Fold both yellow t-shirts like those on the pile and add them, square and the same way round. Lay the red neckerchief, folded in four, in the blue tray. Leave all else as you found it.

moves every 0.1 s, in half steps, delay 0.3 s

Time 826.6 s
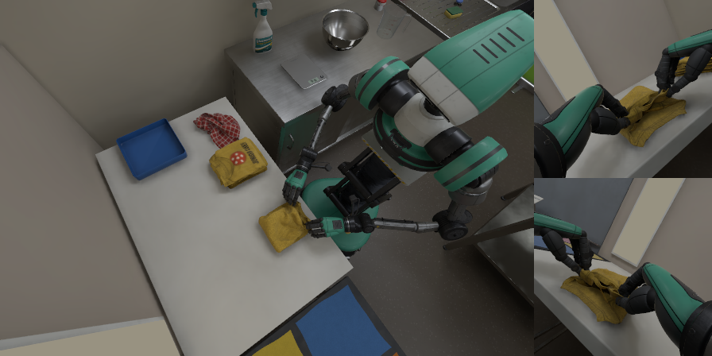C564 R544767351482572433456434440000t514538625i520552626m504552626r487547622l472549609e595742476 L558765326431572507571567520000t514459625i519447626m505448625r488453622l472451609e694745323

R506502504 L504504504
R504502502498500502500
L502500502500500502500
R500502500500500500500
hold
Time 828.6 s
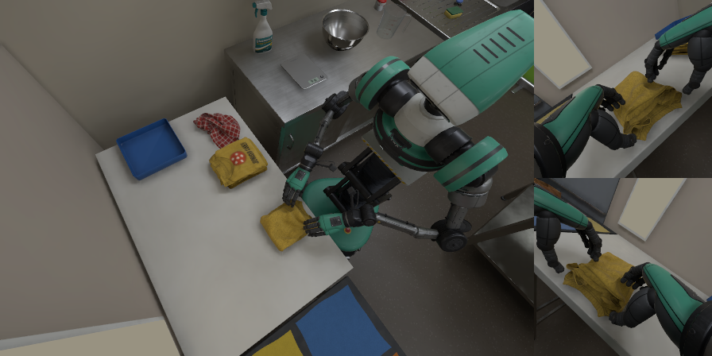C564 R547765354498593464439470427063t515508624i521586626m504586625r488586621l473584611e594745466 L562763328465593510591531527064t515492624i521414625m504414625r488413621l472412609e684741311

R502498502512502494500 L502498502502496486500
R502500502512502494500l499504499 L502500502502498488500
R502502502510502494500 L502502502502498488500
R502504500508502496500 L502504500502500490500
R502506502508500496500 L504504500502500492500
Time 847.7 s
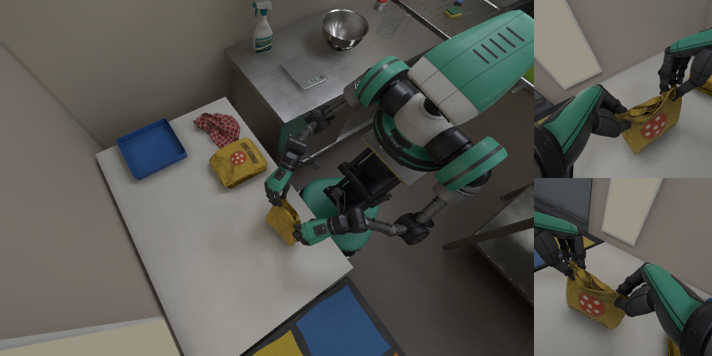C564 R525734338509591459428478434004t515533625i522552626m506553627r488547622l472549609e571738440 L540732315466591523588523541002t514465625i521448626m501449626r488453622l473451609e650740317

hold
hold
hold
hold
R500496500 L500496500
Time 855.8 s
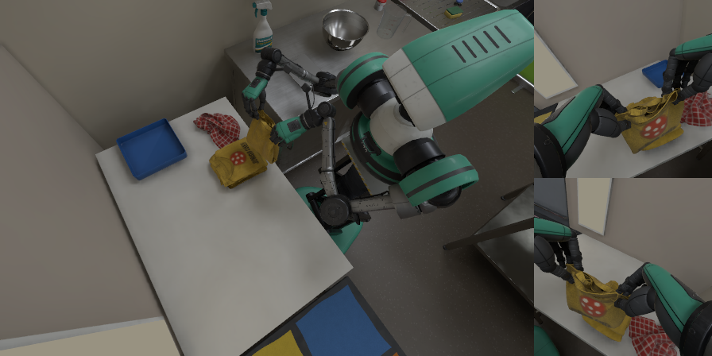C564 R500709421511590458424481438004t515533625i522552626m504552626r488547622l472549609e575719475 L516707398465591523585521549002t514465625i521448626m501449626r488453622l473451609e564707323

B507500494
hold
hold
hold
hold
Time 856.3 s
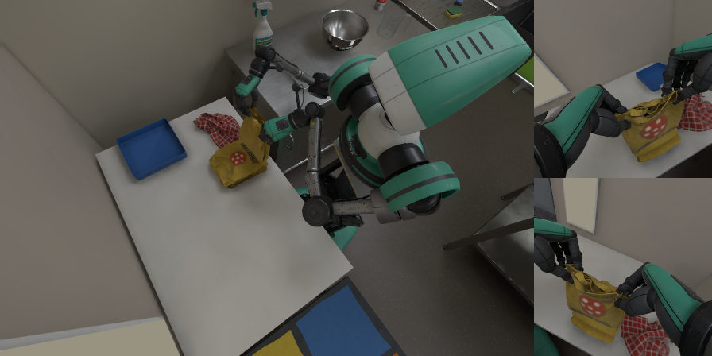C564 R494709424509590457421481442004t515533625i522552626m504552626r488547622l472549609e573719474 L509707400466591524587521545002t514465625i521448626m501449626r488453622l473451609e556707323

hold
hold
hold
hold
hold
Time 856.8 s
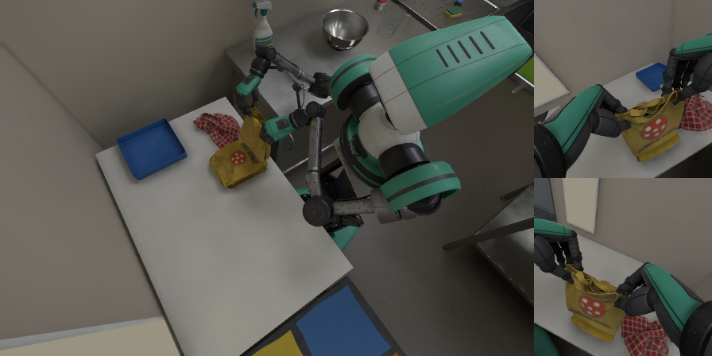C564 R495709424509590457421481442004t515533625i522552626m504552626r488547622l472549609e573719474 L509707400466591524587521545002t514465625i521448626m501449626r488453622l473451609e556707323

hold
hold
hold
hold
R500504502 L500504502
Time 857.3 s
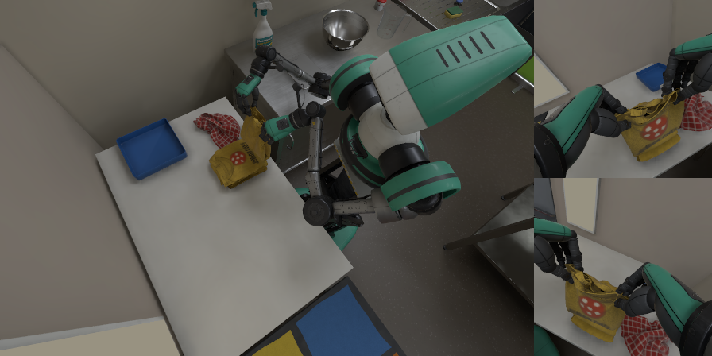C564 R495709424509590457421481442004t515533625i522552626m504552626r488547622l472549609e573719474 L509707400466591524587521545002t514465625i521448626m501449626r488453622l473451609e556707323

R500512504 L500512504e496494494
R498520506500498500500 L500520506500502500500e494490490
R498526506 L500524506e494492488
R498528504500498500500 L498526504e496496490
R500528502502498500500 L498528502500502498500e496496488
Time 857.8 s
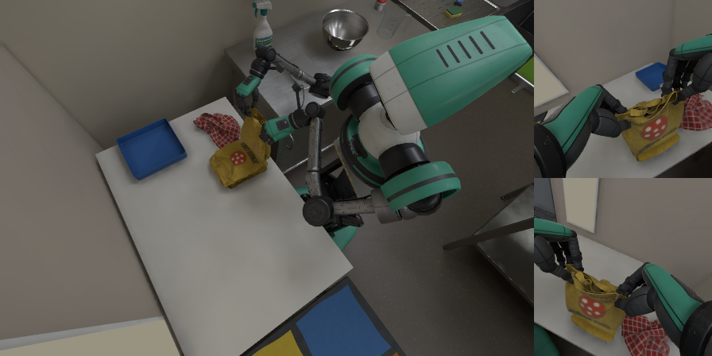C564 R495711425509590457421480441004t515533625i522552626m504552626r488547622l472549609e574720473 L509709401466591524587521545002t514465625i521448626m501449626r488453622l473451609e555706322

R498528500504498498500 L496530500502502496500e495492484
R496528496506498494500 L494530496504500492500e493488482
R492524494508500492500 L492524494506500490500e493488482
R488518492508500490500 L490518492506500488500e495492482
R484512491508500490500 L486510488506500488500e495492482
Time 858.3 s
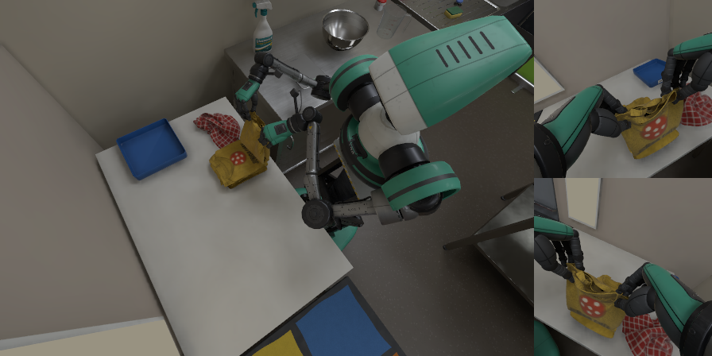C564 R494718425511590459422482440004t515533625i522552626m504552626r488547622l472549609e576721473 L509716401467591525588519544002t514465625i521448626m501449626r488453622l473451609e554705319

R482508489510500488500 L482508487508500486500e495490480
R477506485510502488500 L477508485508500486500e495490480
R475506485510502490500 L475504485508500486500e495490480
R475506485510500490500 L475504483506500488500e499494484
R475506485510500488500 L475506483508500488500e502500486
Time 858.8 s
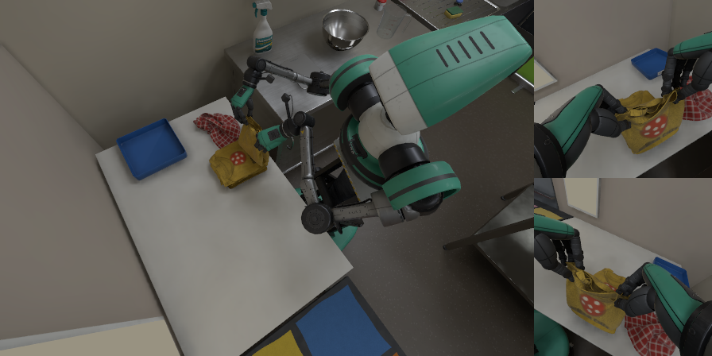C564 R490722422522592467421496439004t515533625i522552626m504552626r488547622l472549609e568717475 L505720399479593531589505545002t514465625i521448626m501449626r488453622l473451609e553702314

R475508485510500488500 L477508485508500486500
R477510485510500490500 L477510485508500486500
R478510487510502490500 L477510485506500486500
R480512487510502490500 L477512485506500486500
R480514487510500488500 L478514487508500488500
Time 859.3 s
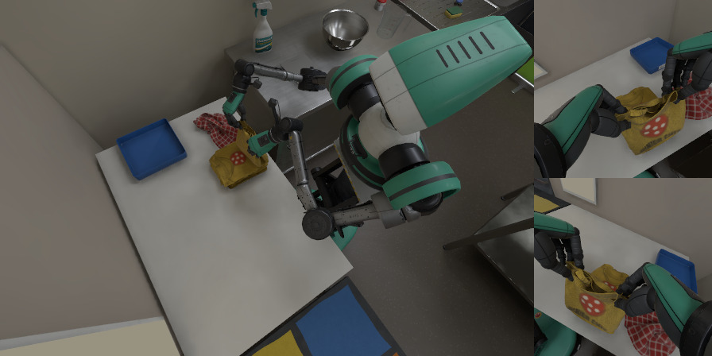C564 R484725418532591475422510438004t515533625i522552626m504552626r488547622l472549609e557712475 L499722395490592537589491545002t514465625i521449626m501450626r488453622l473451609e553701310

R480514487510500488500 L480514487508500488500
R478514487510500490500 L479514485508500488500
R478516487508500490500 L479516485506500486500
R480518487510502488500 L480518487506500486500
R480516487510502488500 L480518487508500488500
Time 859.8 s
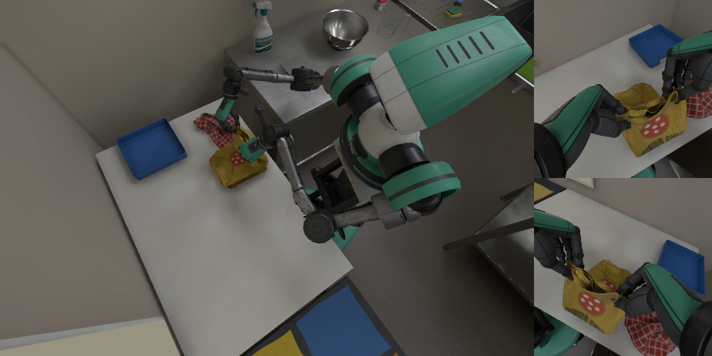C564 R479728414541589483424524439004t515533625i522552626m504552626r488547622l472549609e548709470 L493726391501590543587478544002t514466625i521449626m501450626r488453622l473451609e554703309

R480516487510500490500 L480516487508500488500
R480518487510500490500 L480516487506500488500
R482518487510500490500 L482518487506500488500
R482518487508500490500 L482520487506500488500
R482520489508500490500 L480520487506500488500
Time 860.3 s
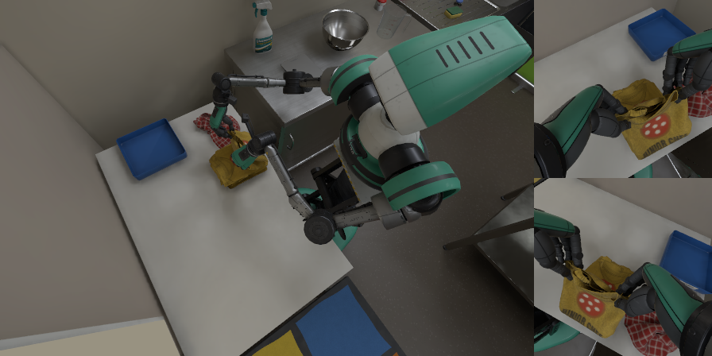C564 R474733411551585490427537442004t514533625i522552626m504552626r488547622l472549609e539707463 L488731388512587548584465542002t514466625i521449626m501450626r488453622l473451609e554703309

R480520489510500490500 L480520489506500488500
R482520487510500490500 L482520489508500488500
R482522487508500492500 L482522489508500488500
R482524489508500492500 L484522487506500488500e494488502
R482522491508500490500 L484522489506500488500e490484502
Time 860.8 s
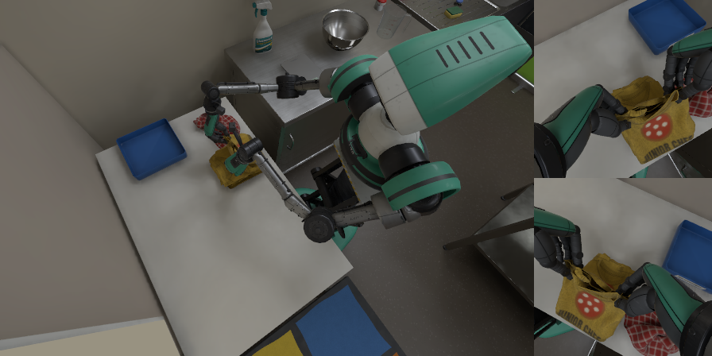C564 R470738407559580497432548445004t514533625i522552626m504552626r488547622l472549609e532705455 L483736385522582553579453539001t514466625i521449626m501450626r488453622l473451609e554703310

R484522489508500490500 L484522489506500490500e492484502
R486524488508500492500 L486524490504500492500e492488506
R486524490508500494500 L486522490504500492500e492488506
R486524492506500494500 L486524490504500492500e492490508
R488522492506500496500 L488524490504500492500e494490508
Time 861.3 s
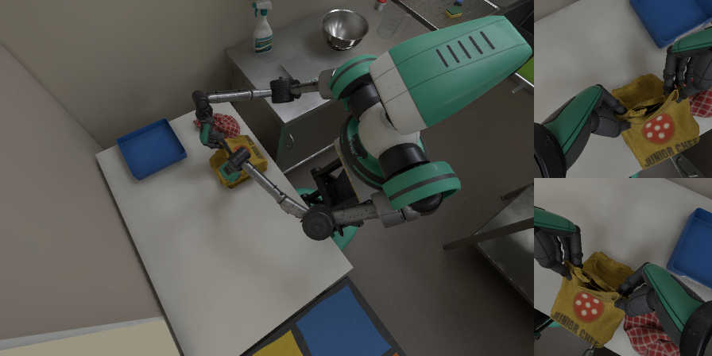C564 R466745404566575503437558448004t514533625i522552626m504552626r488547622l472549609e526701446 L479742382530576557574443537001t514466625i521449626m501450626r488453622l473451609e552700312

R490518492506500496500 L490520492504500494500e494490508
R494514494504500496500 L494514496502500496500e496490506
R496510496 L496510496e496490504
L498504498500498498500e498494500
R500502500
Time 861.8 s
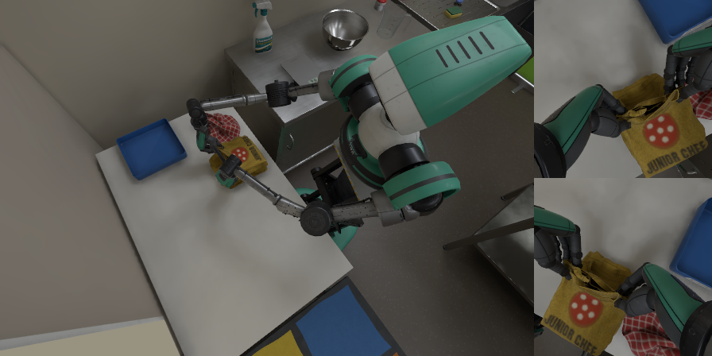C564 R463750402570571507440564451004t514533625i522552626m504552626r488547622l472549609e522698438 L476748380535572559570438534001t514466625i521449626m501450626r488453622l473451609e550697314

hold
hold
hold
hold
hold
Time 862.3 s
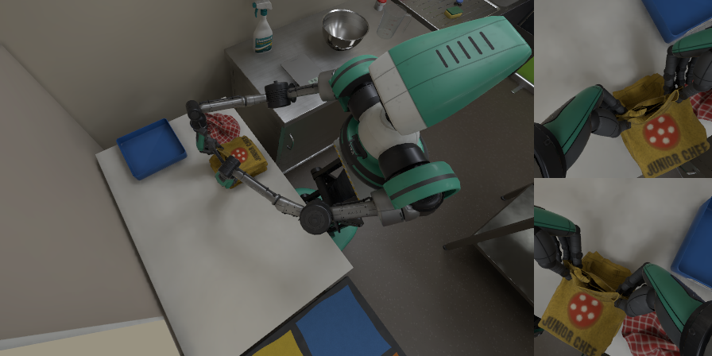C564 R463751402570571507440564451004t514533625i522552626m504552626r488547622l472549609e522698437 L476748380535572559569437535001t514466625i521449626m501450626r488453622l473451609e550696314

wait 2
R500502500502500498500 L500502500
R498504500 L498504500e500492498
R496506500 L498506500502500500500e496492498
R496508500500502500500 L496508498e498492500
R498512500 L498512498e498494502
R498510500 L498510498500500498500e498494504
R498510500502500498500 L498510498e496496504
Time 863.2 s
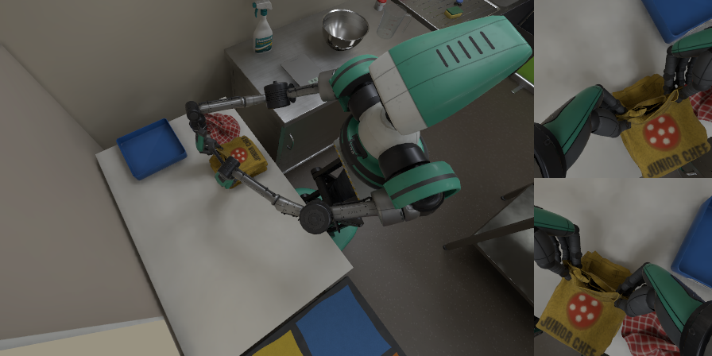C564 R462752402571570507441564452004t514533625i522552626m504552626r488547622l472549609e521697436 L476749380535572560569437535001t514466625i521449626m501450626r488453622l473451609e549695314

R496510500 L498510498e496494502
R496510500502502500500 L498508498502498500500e496494500
R498508500 L498508498e496496502
R500506500 L498506498e496494502
R498504500 L500504500e494494502
